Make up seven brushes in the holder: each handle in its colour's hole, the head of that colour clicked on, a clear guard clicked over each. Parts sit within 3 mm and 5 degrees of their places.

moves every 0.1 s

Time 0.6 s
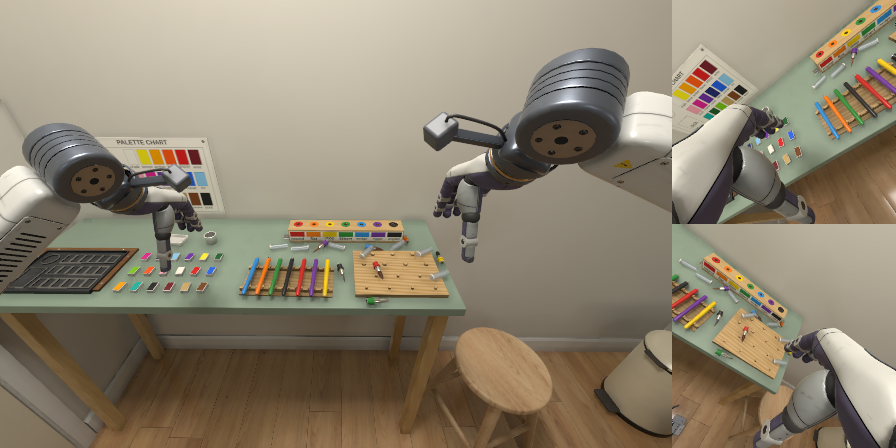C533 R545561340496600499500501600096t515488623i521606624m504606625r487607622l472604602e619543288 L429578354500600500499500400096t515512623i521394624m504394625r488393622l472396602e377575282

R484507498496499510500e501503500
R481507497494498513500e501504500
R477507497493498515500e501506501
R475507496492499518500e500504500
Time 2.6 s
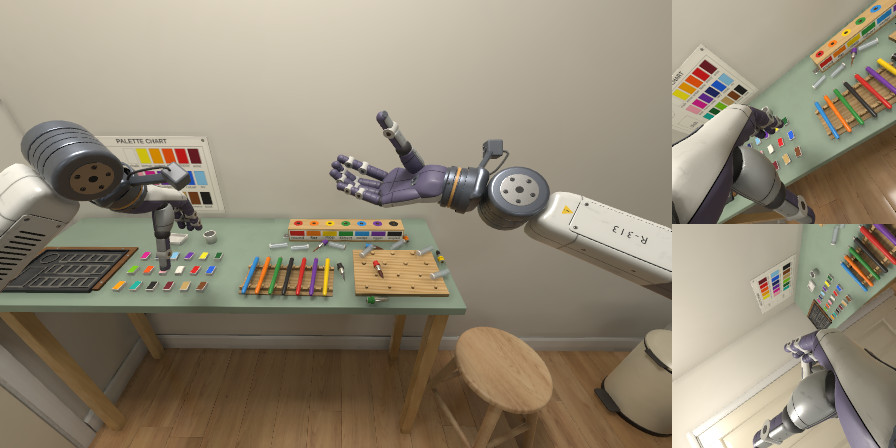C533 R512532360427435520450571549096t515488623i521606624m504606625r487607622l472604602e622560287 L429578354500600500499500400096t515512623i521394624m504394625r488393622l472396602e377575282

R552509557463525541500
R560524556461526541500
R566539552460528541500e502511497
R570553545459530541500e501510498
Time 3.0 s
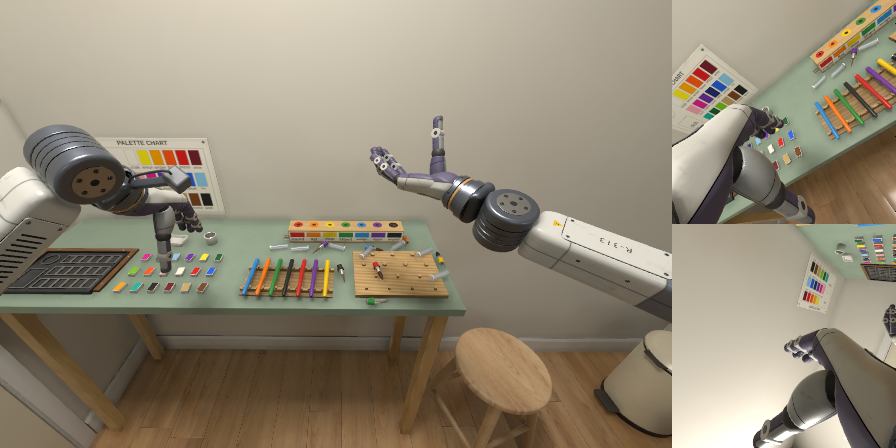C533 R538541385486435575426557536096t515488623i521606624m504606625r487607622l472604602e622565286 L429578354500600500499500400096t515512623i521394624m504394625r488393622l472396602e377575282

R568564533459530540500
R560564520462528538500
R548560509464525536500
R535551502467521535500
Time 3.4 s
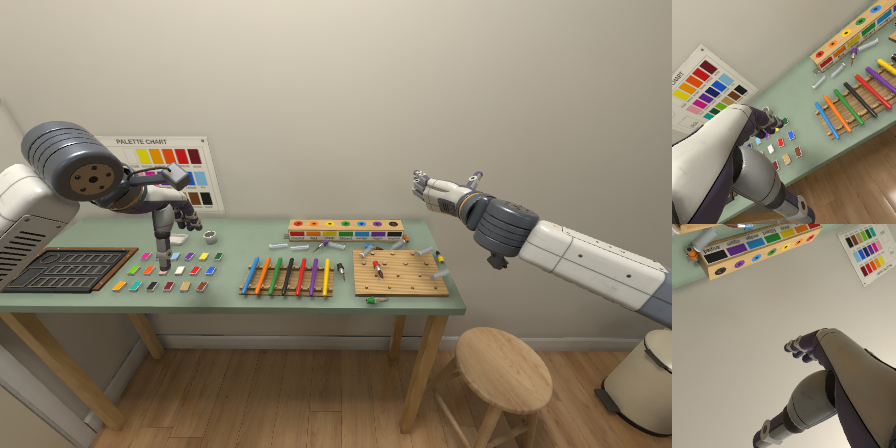C533 R565569396542492590416534542096t515488623i521606624m504606625r487607622l472604602e622567285 L429578354500600500499500400096t515512623i521394624m504394625r488393622l472396602e377575283

R523540498471517534500
R513529495474514533500
R504518494477511533500e499493502
R497509493479509533500e500492501
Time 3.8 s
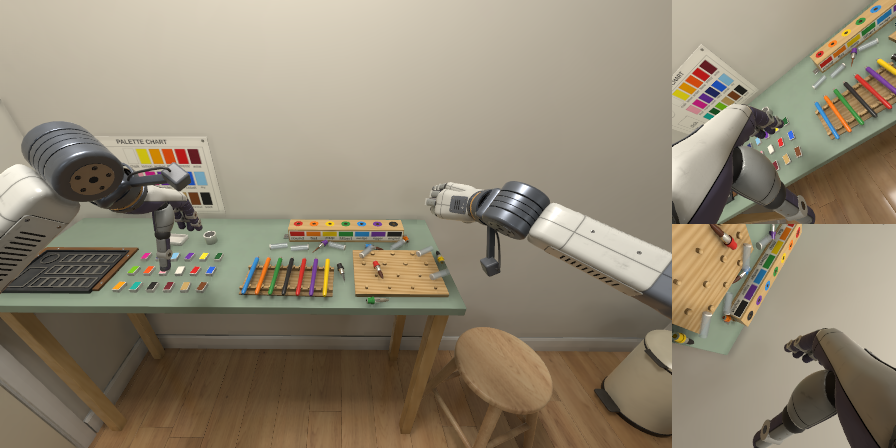C533 R572584393549548572415511551096t515488623i521606624m504606625r487607622l472604602e622567286 L429578354500600500499500400096t515512623i521394624m504394625r488393622l472396602e377575282

R493501493481508533500e499494502
R490497493482508532500e499494502
R490493492483507531500e500493501
R493491490483507530500e501493500
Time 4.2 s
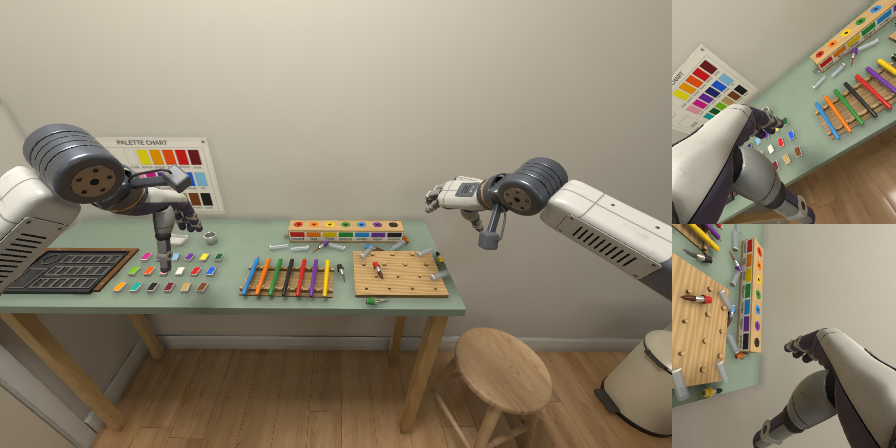C533 R568586389526582551422487561096t515488623i521606624m504606625r487607622l472604602e621564286 L429579354500600500499500400096t515512623i521394624m504394625r488393622l472396602e377575282

R497490488482508528500e503494497
R501490487481509526500e504491496
R505491486481509524500e506492493
R510492484481509522500e507492492
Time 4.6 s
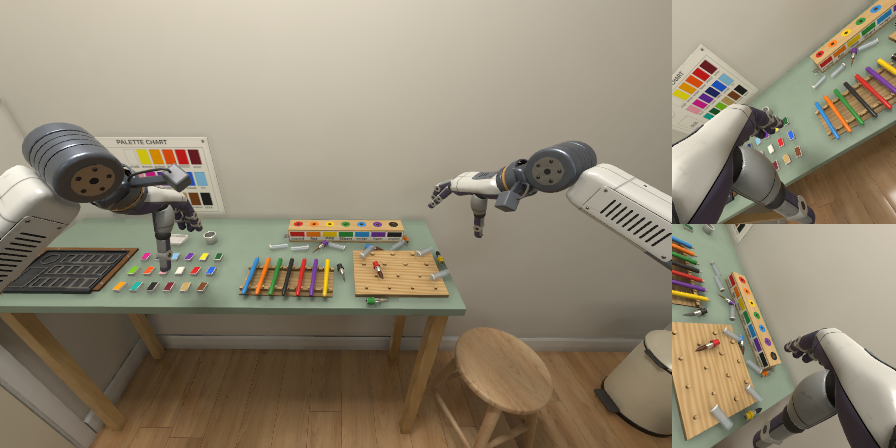C533 R567582383496597525437478575096t515488623i521606624m504606625r487607622l472604602e623561285 L429578354500600500499500400096t515512623i521394624m504394625r488393622l472396602e377575282

R513492482480509520500e507494491
R517493482480510519500e508493490
R519494481481509517500e509492489
R521495481481509515500e510494487
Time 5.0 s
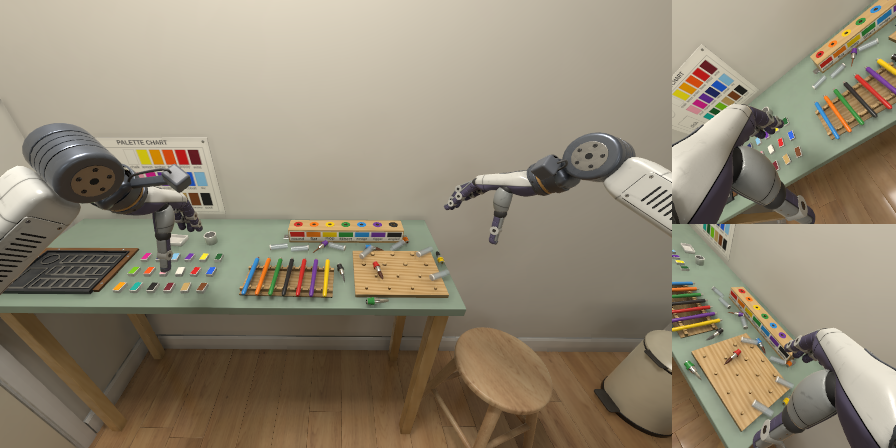C533 R572579374471596500453486587096t515488623i521606624m504606625r487607622l472604602e627558280 L429578354500600500499500400096t515512623i521394624m504394625r488393622l472396602e377575282

R520494481482508513500e508496489
R519495482484507512500e507495488 Le500500500
R517494483486506511500e507494487
R516495485488506509500
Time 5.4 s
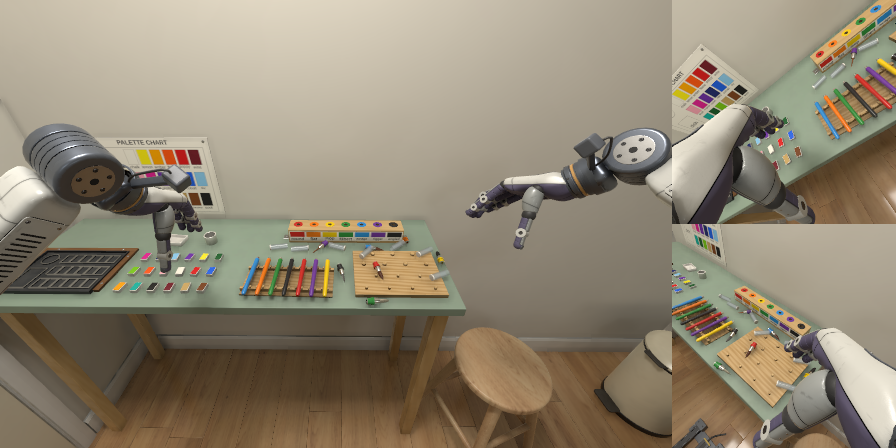C533 R579576366453587483464499593096t515488623i521606624m504606625r487607622l472604602e630556275 L429578354500600500499500400096t515512623i521394624m504394625r488393622l472396602e377575282

R513495488490505507500
R510496490492503506500
R507497493494502505500
R506498495496502503500
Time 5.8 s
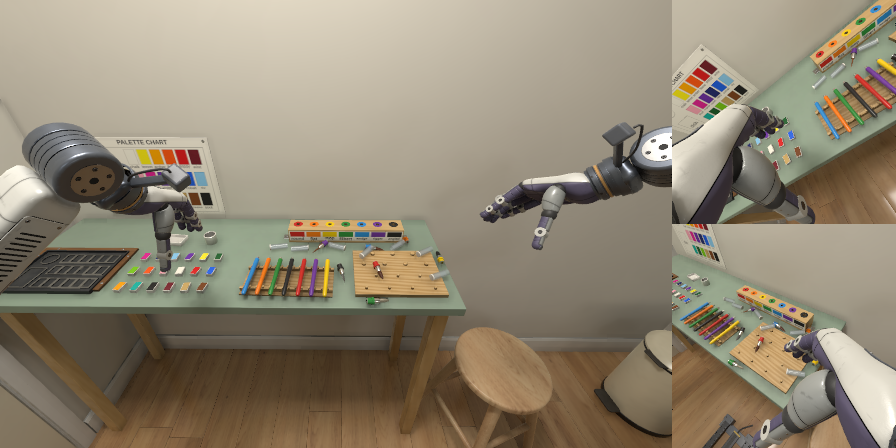C533 R583574361445580475469508595096t515488623i521606624m504606625r487607622l472604602e631556273 L429578354500600500499500400096t515512623i521394624m504394625r488393622l472396602e377575282

hold
hold
hold
B501500500
B508500500
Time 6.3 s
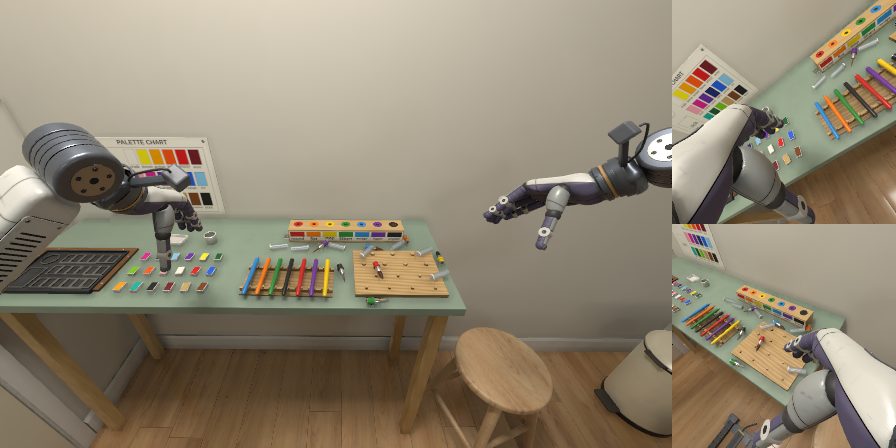C533 R584574361444579475470509595096t515488623i521606624m504606625r487607622l472604602e632556272 L429578354500600500499500400096t515512623i521394624m504394625r488393622l472396602e377575282

B521500500
B536500501
B549500501
B557500501
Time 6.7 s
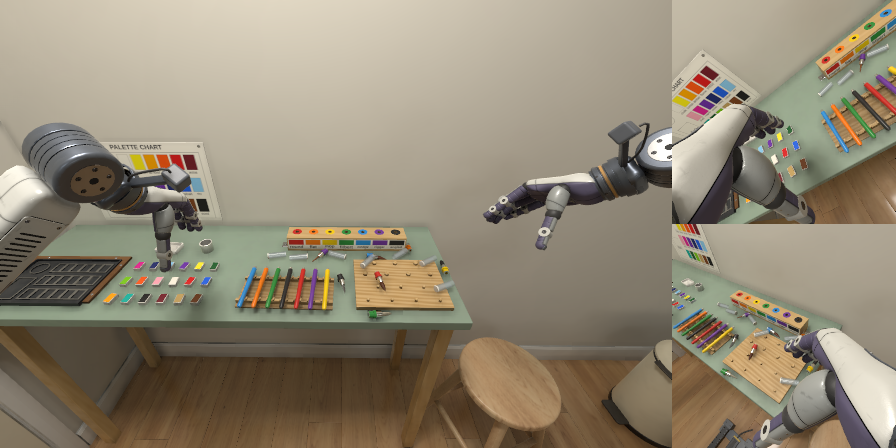C533 R584574361444579475470508595096t515488623i521606624m504606625r487607622l472604602e632556273 L429578354500600500499500400096t515512623i521394624m504394625r488393622l472396602e377575283

B560500501
B559500501
B554500500
B545500500
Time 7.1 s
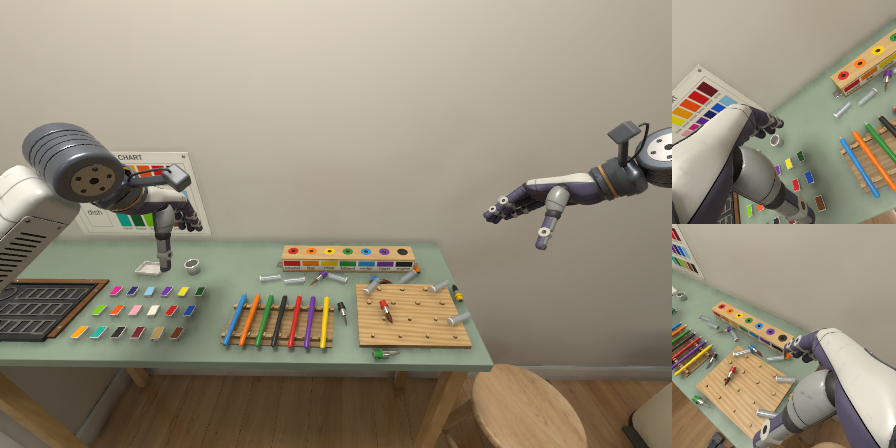C533 R584574361444579475470509595096t515488623i521606624m504606625r487607622l472604602e632556272 L429578354500600500499500400096t515512623i521394624m504394625r488393622l472396602e377575282

B531500501
B516500501
hold
hold
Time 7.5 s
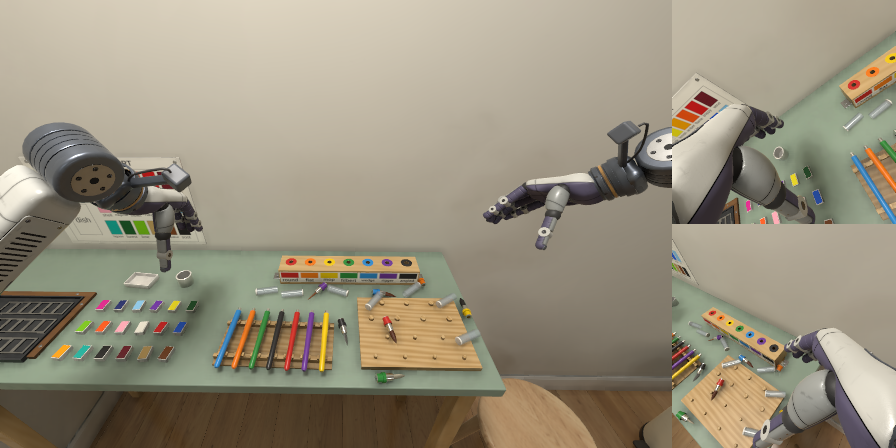C533 R584574361444579475470509595096t515488623i521606624m504606625r487607622l472604602e631556272 L429578354500600500499500400096t515512623i521394624m504394625r488393622l472396602e377575282

hold
hold
hold
hold
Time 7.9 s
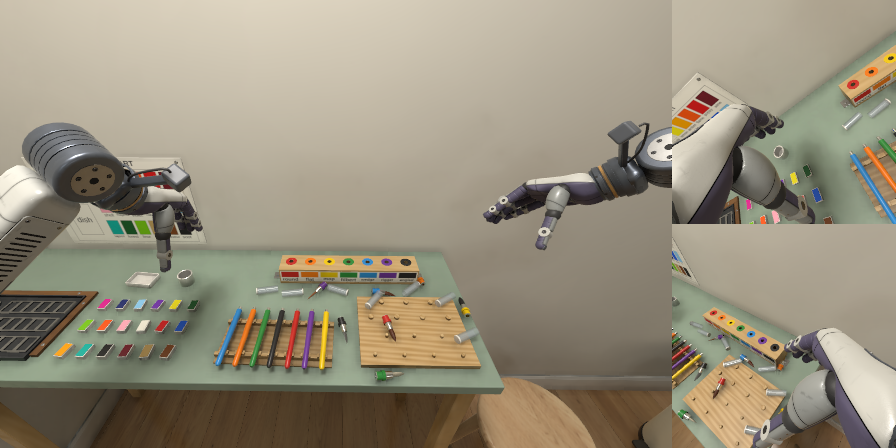C533 R584574361444579475470509595096t515488623i521606624m504606625r487607622l472604602e632556272 L429578354500600500499500400096t515512623i521394624m504394625r488393622l472396602e377575282

hold
hold
Lm500502500
Li498500500m500519499r500511501l500502501
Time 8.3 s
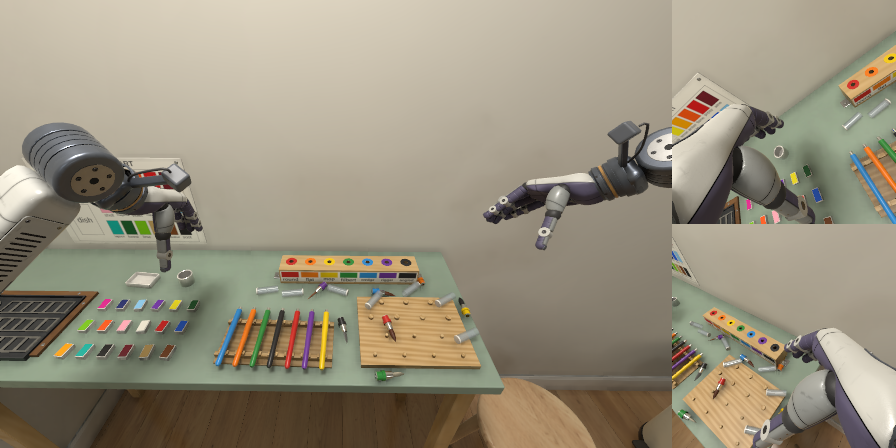C533 R584574361444579475470509595096t515488623i521606624m504606625r487607622l472604602e632556272 L429578354500600500499500400096t515512623i521394624m504394625r488393622l472396602e377575282

Li496500500m500544485r500542494l502524507
Li495500500m501554462r502563467l506554496
Lm502540457r503550448l507560468
Li498500500m502517470l505537455
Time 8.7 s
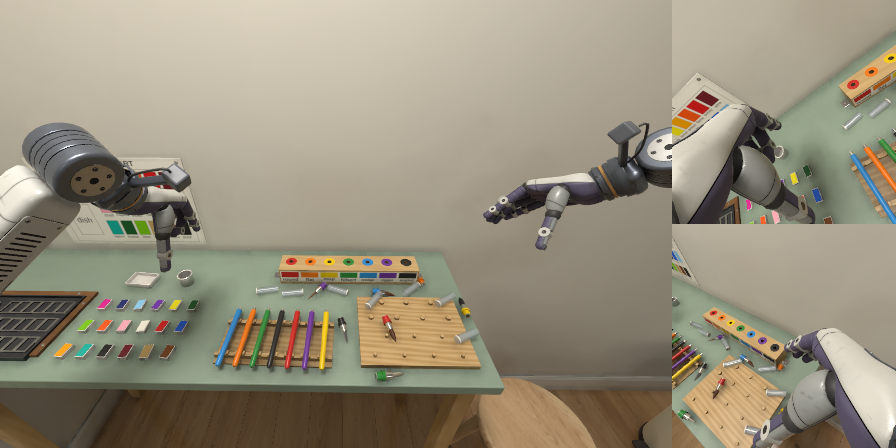C533 R584574361444579475470509595096t515488623i521606624m504606625r487607622l472604602e632556272 L429578354500600500499500400073t515512623i516396624m505452590r489458590l477451597e377575282

Lm501504488l501510466
Lm500501494l500500486
Lm500500495r500499495l500499494
Rm500498500
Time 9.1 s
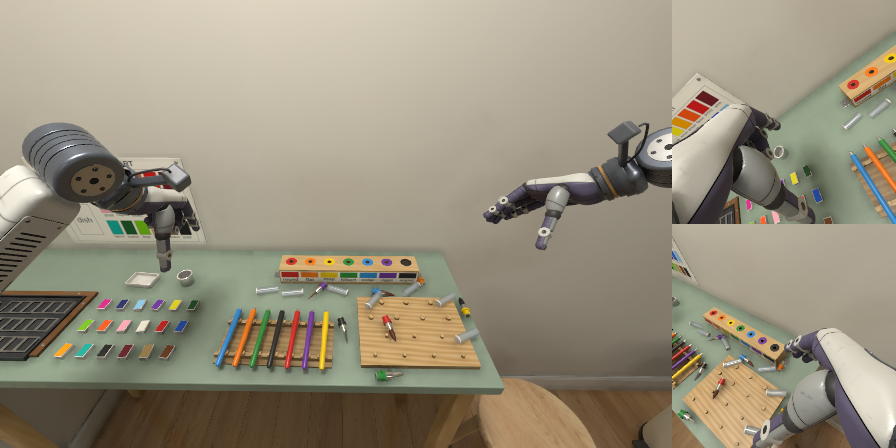C533 R584574361444579475470509595096t515488623i521606624m504606625r487607622l472604602e632556272 L429578354500600500499500400072t515512623i515394624m506457576r490461569l479462562e377575282

Ri498500500m500481499r500489501l500498501
Ri496500500m500456485r500458494l502476507
Ri495500500m502445462r502437467l506446496
Rm502460457r503451448l507440468
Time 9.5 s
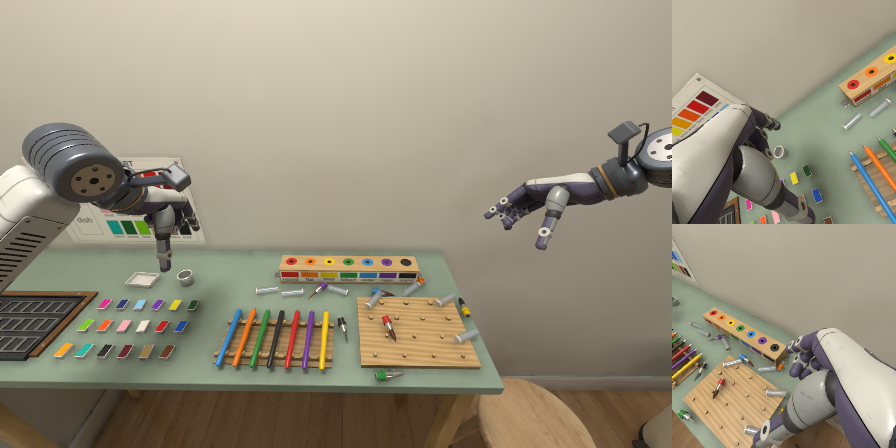C533 R584574361444579475470509595080t515488623i517606624m504560608r488561613l474575609e632556272 L429578354500600500499500400072t515512623i515394624m506457574r490460566l479461560e377575282

Ri498500500m502484470l505463455
Rm501496488l501490466
Rm500499494l500500486
Rm500500495r500500495l500501494
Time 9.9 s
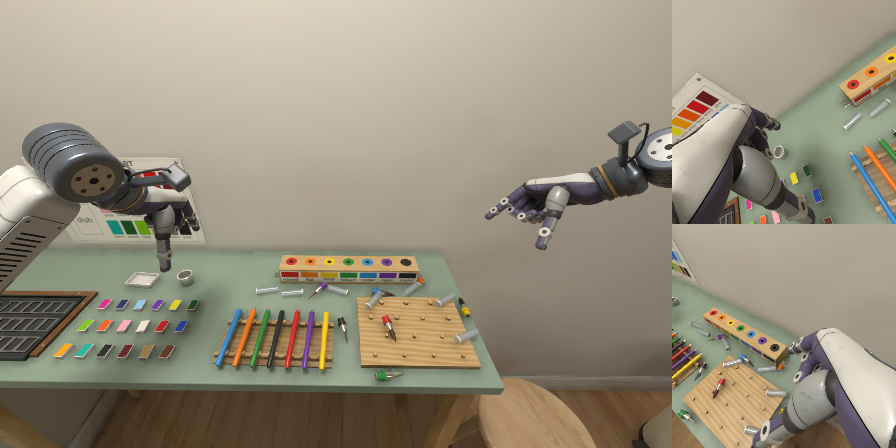C533 R584574361444579475470509595072t515488623i515605624m506543578r490540571l478538563e632556272 L429578354500600500499500400072t515512623i515394624m506457574r490460566l479461560e377575282

L504502499499502500500
Rr500500498 L511505498498505499500t500499500i500501500
Rr500500499 L519510497496509499500t500488502i500511502
L526513497494513498500t500486501i500513501
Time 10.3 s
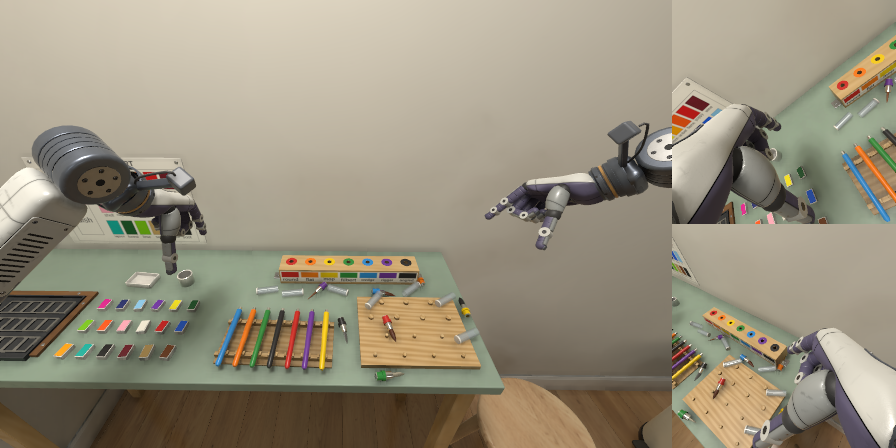C533 R584574361444579475470509595072t515488623i515606624m506544574r490540567l479539560e632556272 L433580353501600497492497400066t515509624i515398625m506457574r490460566l479461560e378576284

L529515497493516498500t500486501i500515501
L530515496493517498500t500489500i500512500
L530515496493517498500t500488500i500512500
L530515496493517497500t500487500i500512500
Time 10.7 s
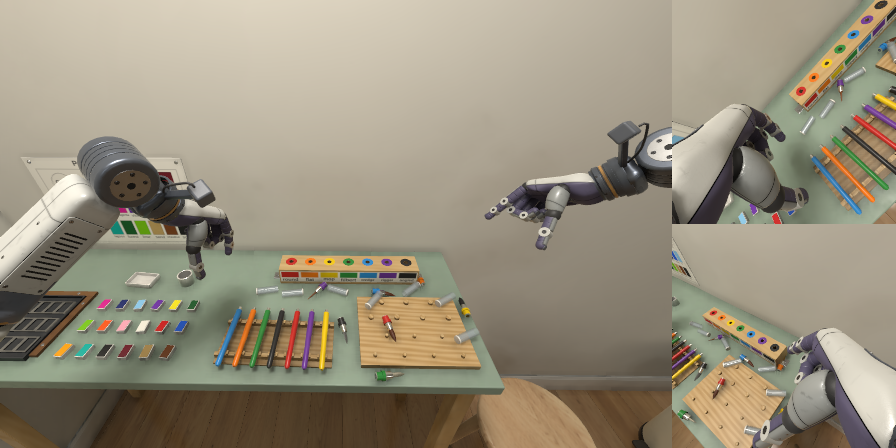C533 R584574361444579475470509595072t515488623i515606624m506544574r490540566l479539560e632556272 L445586351501599487469488406040t515491625i515417625m506457574r490460566l479461560e384579289

L530516496492517497500t500489500i500512500
L529516495493517498500t500491500i500512500
L529516496493517498500t500492500i500511500
L529516496493517498500t500491500i500505500
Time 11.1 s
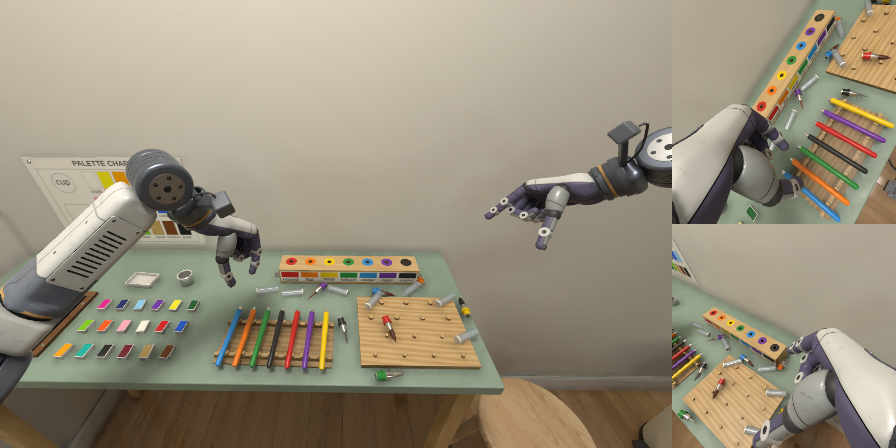C533 R584574361444579475470509595072t515488623i515606624m506544574r490540566l479539560e632556272 L457593349500597476447480418020t515479625i515432626m506457574r490460566l479461560e391583294

L530516496493517498500t500496499i500506499
L530517496493516498500t502480494i503521493m500500498r500500498l500500498
L530518496492516497500t500493498i500507498m500499500r500500499l500500499
L529518495492517497500t501485496i502512496m500500498r500499498l500500498
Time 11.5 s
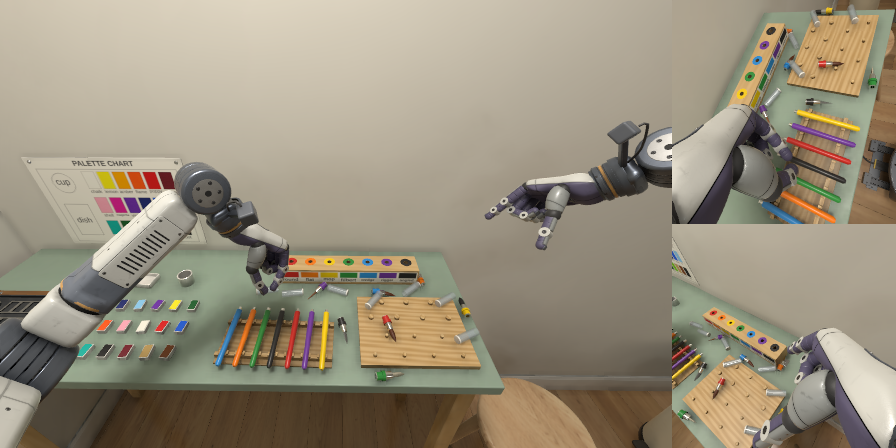C533 R584574361444579475470509595072t515488623i515606624m506544574r490540566l479539560e632556272 L470600347496594466428474436000t516463621i517447622m506456573r490460565l478461559e400586300

L528518495493517498500t499508503i498488504m500500501r500500501l500500501
L529518496493517498500
L529518496493516498500m500500502
L528519496493516498500
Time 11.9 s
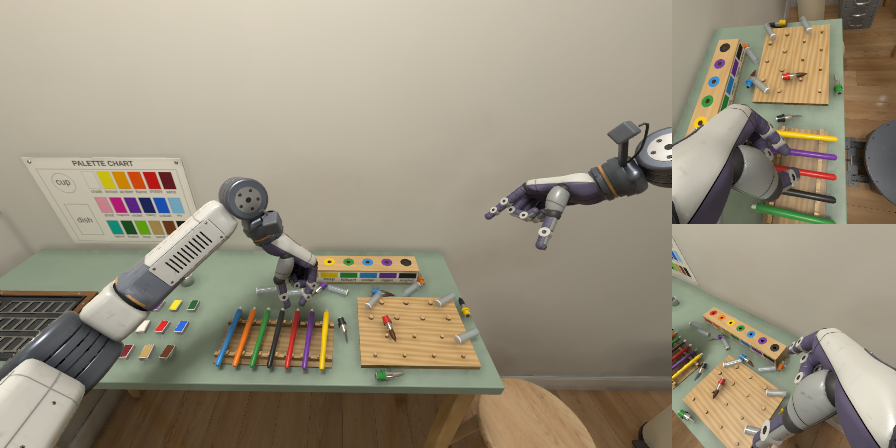C533 R584574361444579475470509595072t515488623i515606624m506544574r490540566l479539560e632556272 L481607345490590458414470458009t515470624i516436625m506456574r490460566l478461560e411589305

L527521495493516497500
L527522495493517497500
L525524496493517498500
L523525497493517498500
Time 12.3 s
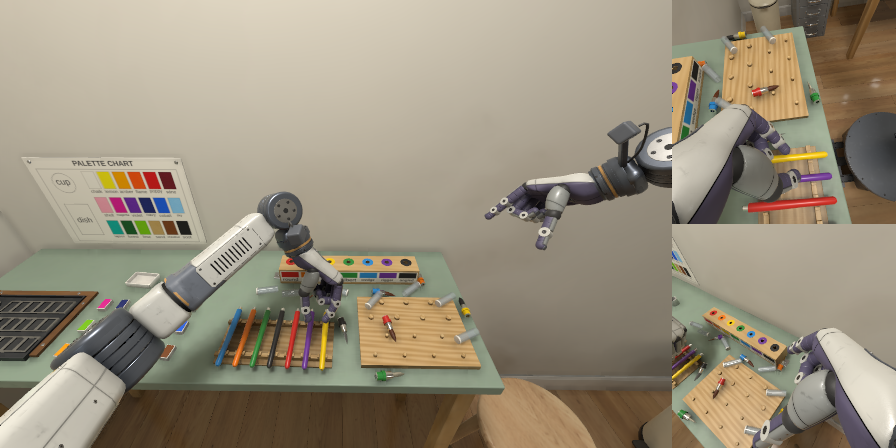C533 R584574361444579475470509595072t515488623i515606624m506544574r490540566l479539560e632556272 L491615343483586453407471480011t515471624i515436626m506456575r490460566l478461560e424592308

L517524497494515498500e524500506
L509521498495513498500e515495505
L502513499497509499500e508494504
L500505500e503496502
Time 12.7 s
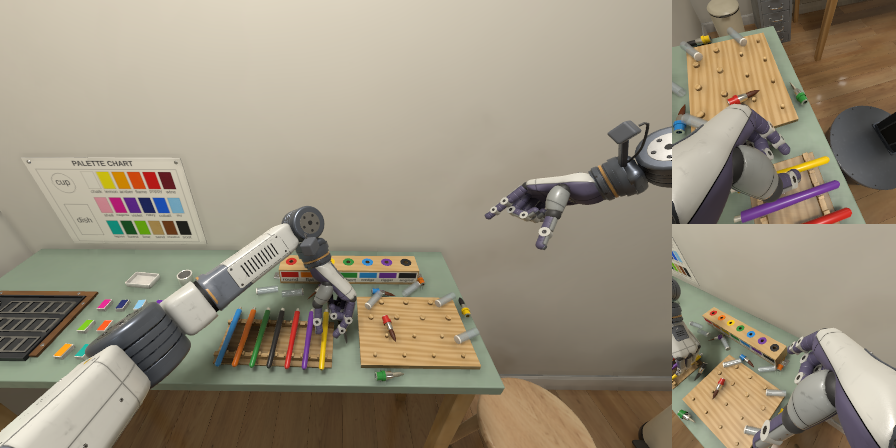C533 R584574361444579475470509595072t515488623i515606624m506544574r490540566l479539560e631556272 L496624342474583450404472503011t515471624i515436626m506456575r490460566l478461560e431591310

hold
hold
L499501500
L498505500
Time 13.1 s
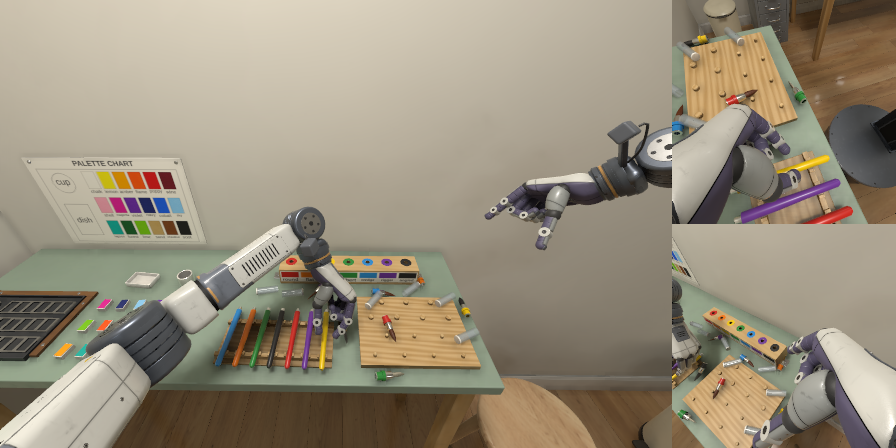C533 R584574361444579475470509595072t515488623i515606624m506544574r490540566l479539560e631556272 L496625342474583450404472504011t515471624i515436626m506456575r490460566l478461560e431591310

L496510500
L495513500
L495513500
L497511500
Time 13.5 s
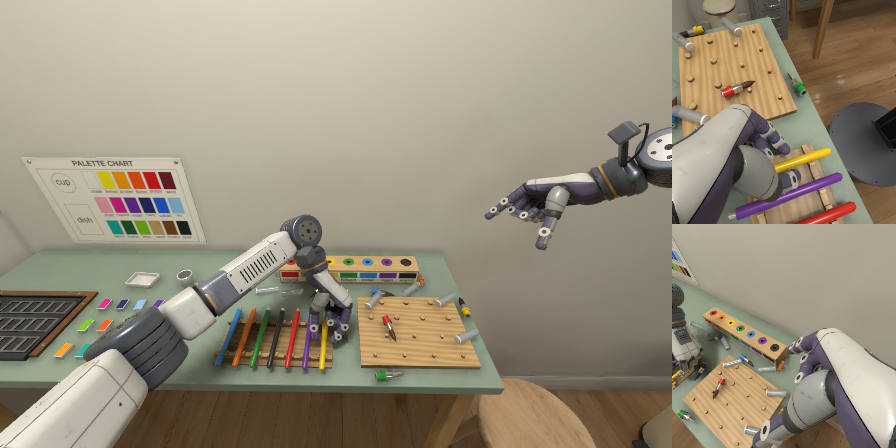C533 R584574361444579475470509595072t515488623i515606624m506544574r490540566l479539560e632556272 L494630342474583450404472504011t515471624i515436626m506456575r490460566l478461560e430593309

L498509500t500494500i500505500
L499506500
L499503500t500495500i501506500
L499501500501500499500t500495500i501506500
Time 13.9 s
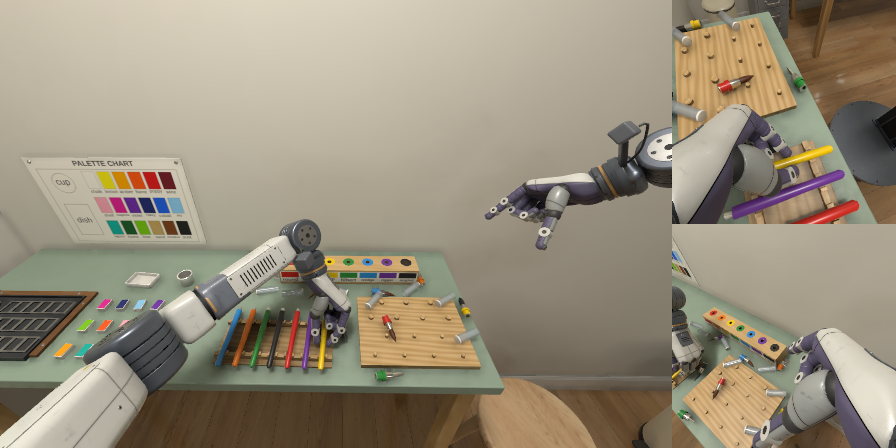C533 R584574361444579475470509595072t515488623i515606624m506544574r490540566l479539560e631556272 L494632342474583450404472504002t515466625i516441626m506456575r490460566l478461560e430594309

Lt500495500i501506500
L500500500500500500500t500498499i500503499
L500499500t500495498i501507497m500500498r500500499l501500499
L500493502502500500500t501490496i502511495m500500497r500500497l501500497
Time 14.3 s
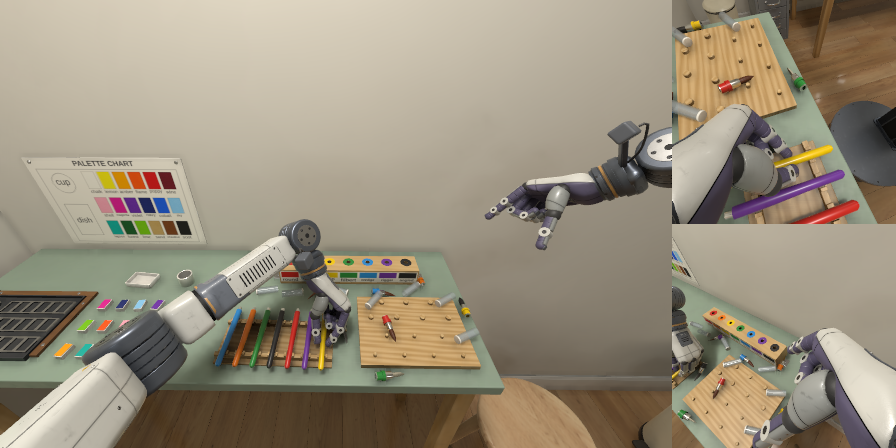C533 R584574361444579475470509595072t515488623i515606624m506544574r490540566l479539560e631556272 L494632342474583450404472503001t515465624i516443626m506456573r490460565l479461559e430594309

L500485505506500500500t501488496i502512495m500500497
L500480509511500499500i502511496m500500497r500500497l501500497
L501479513516500499500m500500497r500500497l501500498
L501480516519501499500m500500497r500500497l500500498
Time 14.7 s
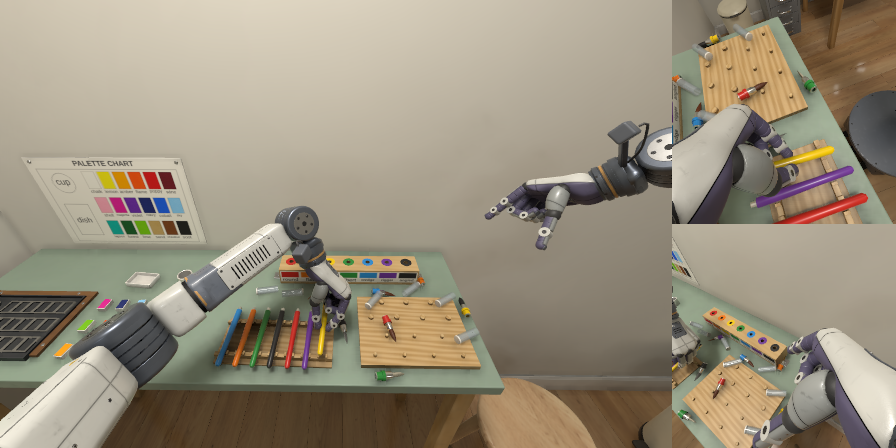C533 R584574361444579475470509595072t515488623i515606624m506544574r490540566l479539560e632556272 L494624347475591466404473499000t515464624i517443625m506456570r491460561l479461555e427591309

L501482518520501499500m500500497r500500497l500500498
L500484519520500499500
L501485520520500498500m500500497r500499497l500499498
L501486520520501498500
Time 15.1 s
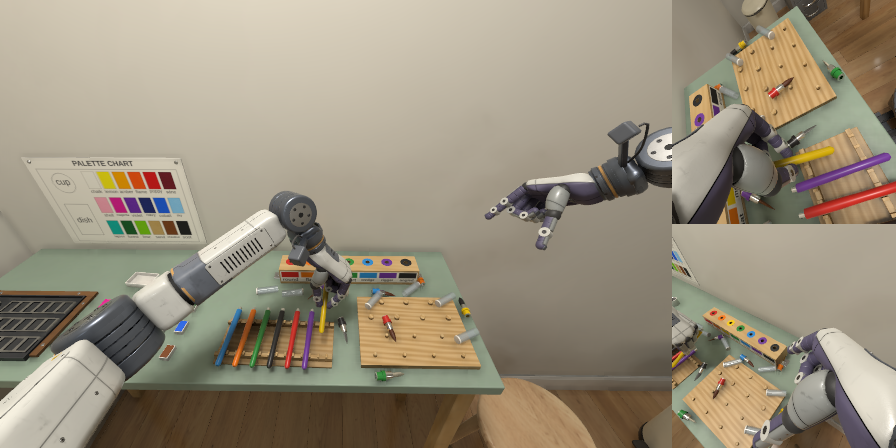C533 R584574361444579475470509595072t515488623i515606624m506544574r490540566l479539560e632556272 L494618356477597493403476492000t515464624i517443625m506456566r491460558l479460553e423587310

L501488521520501499500m500500497l500499498
L501489521520500499500m500500497r499499499
L500490521520500499500e489495498
L500490521520500499500
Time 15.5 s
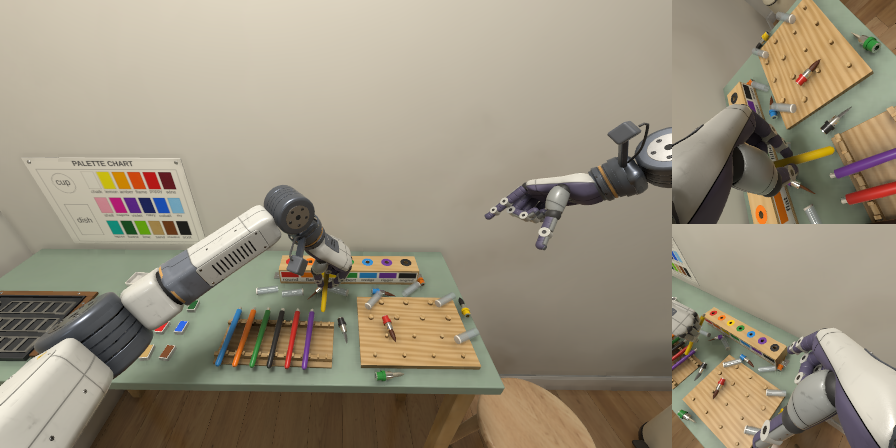C533 R584574361444579475470509595072t515488623i515606624m506544574r490540566l479539560e631556272 L495613366478595522403481486000t515464624i517443625m507456563r490459557l479459552e419586309

L500491522521501499500m500499499r500499499l500499499
L501493522521501498500
L501493523520501498500
L501494523520500499500
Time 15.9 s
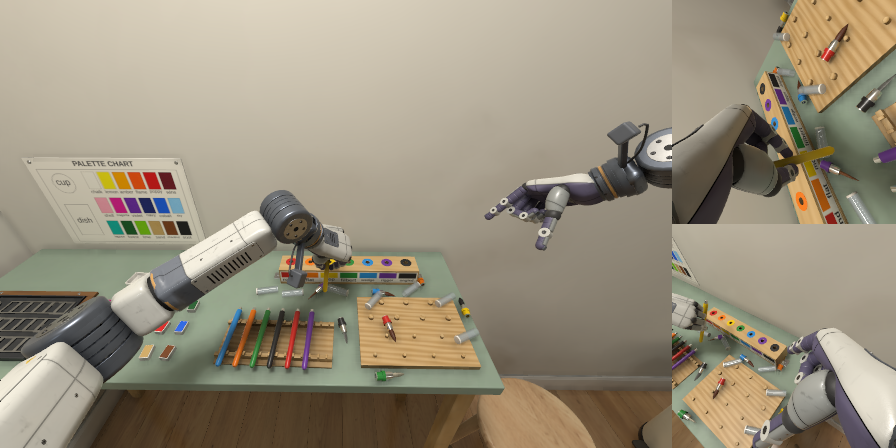C533 R584574361444579475470509595072t515488623i515606624m506544574r490540566l479539560e632556272 L495609376480586548402487483000t515464624i517443625m507455562r490458556l478458551e416586308

L500496524521500499500
L501498523521500499500
L501498524520501499500
L501500524520501499500
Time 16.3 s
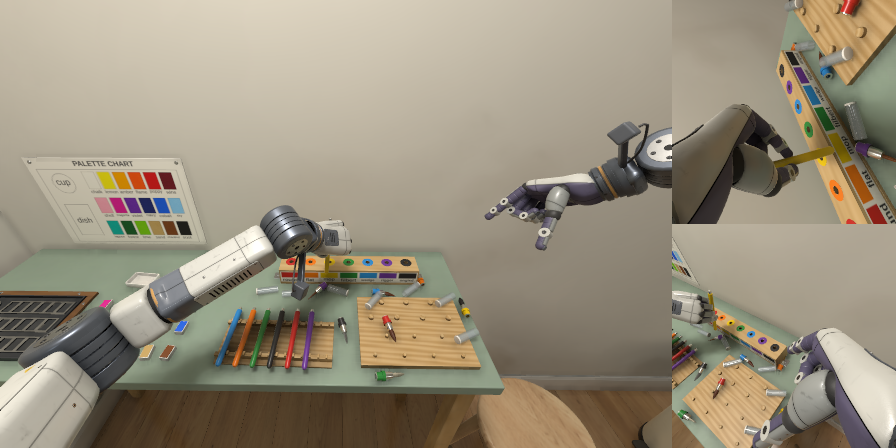C533 R584574361444579475470509595072t515488623i515606624m506544574r490540566l479539560e632556272 L495608387482568571402494480000t515464624i517443625m507455562r490458556l478458551e415589306

L500503524520500499500
L500505521518500499500
L501506516514501499500
L501504509508501499500t503489496r500499500
